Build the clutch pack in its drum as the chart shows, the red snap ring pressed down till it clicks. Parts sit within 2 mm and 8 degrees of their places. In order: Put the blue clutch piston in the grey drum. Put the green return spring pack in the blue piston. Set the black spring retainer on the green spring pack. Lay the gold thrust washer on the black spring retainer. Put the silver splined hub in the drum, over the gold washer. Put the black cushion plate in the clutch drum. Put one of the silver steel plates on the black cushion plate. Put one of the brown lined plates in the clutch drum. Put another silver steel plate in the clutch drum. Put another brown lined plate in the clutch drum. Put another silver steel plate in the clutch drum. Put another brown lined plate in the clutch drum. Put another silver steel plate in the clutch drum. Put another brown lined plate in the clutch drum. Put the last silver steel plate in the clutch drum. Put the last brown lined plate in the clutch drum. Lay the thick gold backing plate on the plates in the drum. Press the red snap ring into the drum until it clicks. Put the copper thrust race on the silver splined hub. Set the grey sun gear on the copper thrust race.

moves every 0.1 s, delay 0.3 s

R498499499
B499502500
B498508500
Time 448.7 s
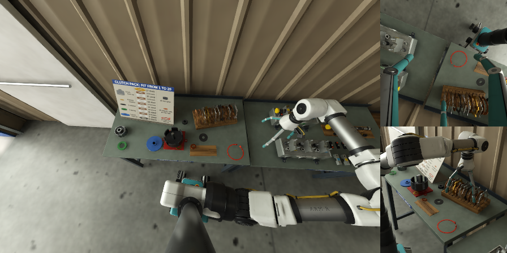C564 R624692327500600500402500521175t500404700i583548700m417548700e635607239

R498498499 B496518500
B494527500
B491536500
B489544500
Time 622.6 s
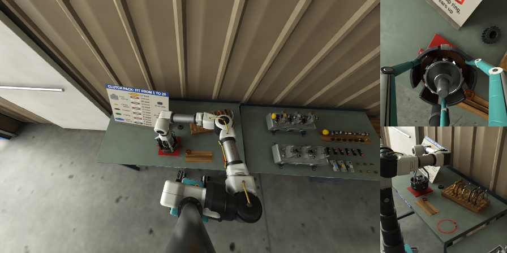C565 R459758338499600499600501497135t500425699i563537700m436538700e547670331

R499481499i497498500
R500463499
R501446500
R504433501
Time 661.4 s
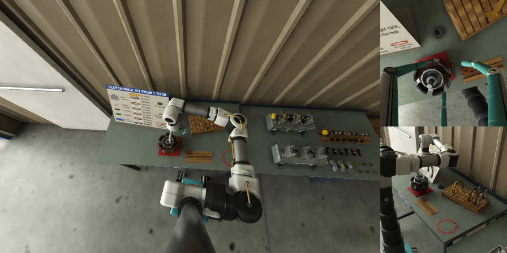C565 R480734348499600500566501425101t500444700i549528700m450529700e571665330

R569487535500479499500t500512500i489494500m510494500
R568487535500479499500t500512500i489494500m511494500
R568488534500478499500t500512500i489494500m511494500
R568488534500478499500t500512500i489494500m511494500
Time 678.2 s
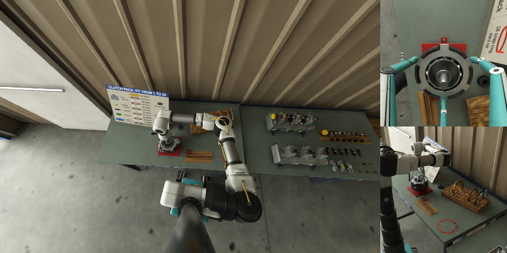C565 R459755337500600500556500583152t500419699i571542700m429542700e547673330

hold
R500500499
hold
hold
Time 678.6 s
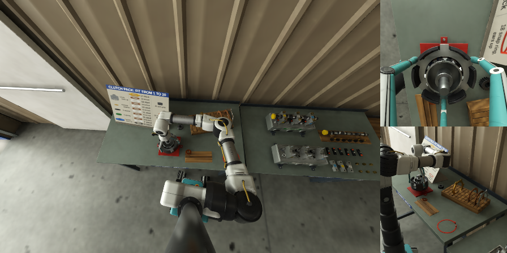C565 R459758337500600500556500583152t500419699i571542700m429542700e547674330

hold
R499499499t500517502i477487503m522487503
Rt500506501i492496502m507496502
Rt500499500i501500500m499500500
Rt500498500i501501500m499500500
Rt500498500i501501500m499500500
Rt500498500i502501500m499501500
Rt500494500i505502500m496503500
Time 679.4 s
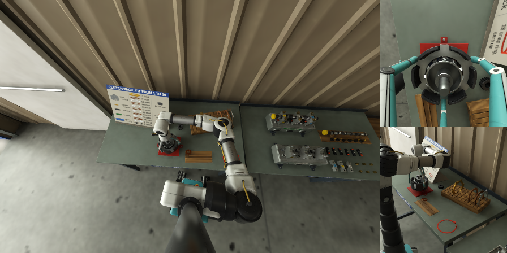C565 R459758337500600500556500583155t500418699i573543700m427543700e547675330

Rt500493500i505502500m495503500
Ri502501500m497501500
hold
R500497499i500499500
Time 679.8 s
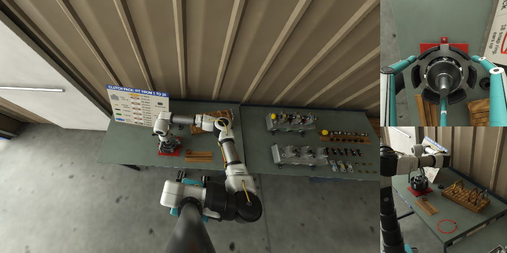C565 R459758337500600500556500583165t500412699i577545700m423545700e547675330

R500487500
R502474501
R508457504500502500500
R515446507500503500500t500504500i498499500m502499500
R528442514500506500500t500509500i493496500m507496500
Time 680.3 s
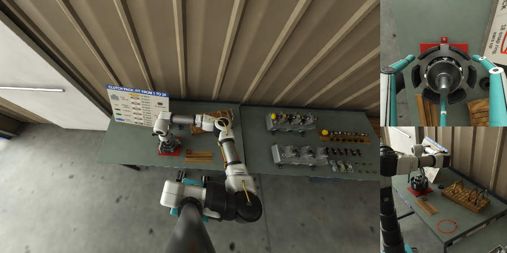C565 R459757337500600500556500583169t500409699i579545700m421545700e547673330

R539446520500509500500t500513500i490494500m510494500
R551456526500511500500t500513501i490495500m510494500
R558467530500513500500t500513501i490495500m510495500
R564478533500514500500t500512500i490495500m510495500
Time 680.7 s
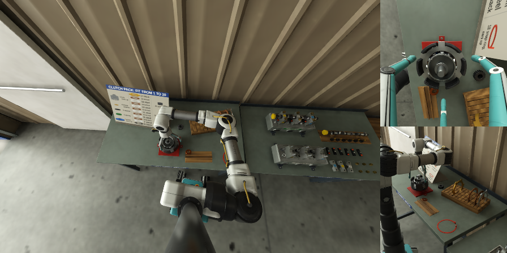C565 R464742340500600500558500581156t500416699i573542700m427542700e555664332

R566485534500515500500t500510500i491494500m510494500
R567488535500515500500t500510500i491494500m510494500
R567490536500515499500t500511500i490494500m510494500
R567490535500515499500t500511500i490494500m510494500
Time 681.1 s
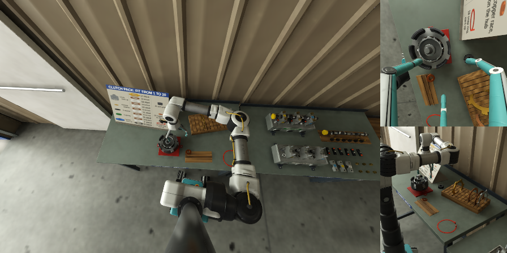C565 R481732349500600500569500573124t500434700i560535700m440535700e571660331

R567490535500515499500t500511500i490494500m510494500
R566490535500515499500t500511500i490494500m510494500
R567490535500515500500t500512500i490494500m510494500
R567490535500515500500t500512500i490494500m510494500
